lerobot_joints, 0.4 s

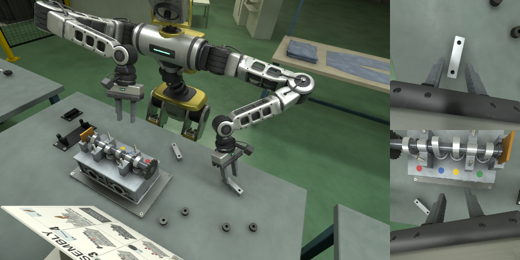R joints 112 16 -100 116 -92 74 83, 376 20 201, 31 11 -94, 30 -95 -2, 37. L joints 109 89 -135 131 -129 82 118, 309 419 49, 15 38 -91, 92 -38 -1, 41. Torso joints 413. Base. Camera 788 447 681, -68 -27 -68, -44 89 9
{"right_j1.pos": 111.5, "right_j2.pos": 16.4, "right_j3.pos": -99.6, "right_j4.pos": 116.0, "right_j5.pos": -92.0, "right_j6.pos": 74.3, "right_j7.pos": 83.5, "right_grip.pos": 33, "left_j1.pos": 109.1, "left_j2.pos": 88.7, "left_j3.pos": -134.6, "left_j4.pos": 131.4, "left_j5.pos": -129.4, "left_j6.pos": 81.7, "left_j7.pos": 118.2, "left_grip.pos": 38, "t1.pos": 412.9, "forward.pos": 0.0, "left.pos": 0.0, "turn_left.pos": 0.0}

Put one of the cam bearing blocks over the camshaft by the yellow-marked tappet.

{"right_j1.pos": 106.2, "right_j2.pos": 1.6, "right_j3.pos": -103.4, "right_j4.pos": 119.1, "right_j5.pos": -104.9, "right_j6.pos": 66.9, "right_j7.pos": 86.5, "right_grip.pos": 38, "left_j1.pos": 109.1, "left_j2.pos": 88.7, "left_j3.pos": -134.6, "left_j4.pos": 131.4, "left_j5.pos": -129.4, "left_j6.pos": 81.7, "left_j7.pos": 118.2, "left_grip.pos": 38, "t1.pos": 412.9, "forward.pos": 0.0, "left.pos": -0.1, "turn_left.pos": 0.0}
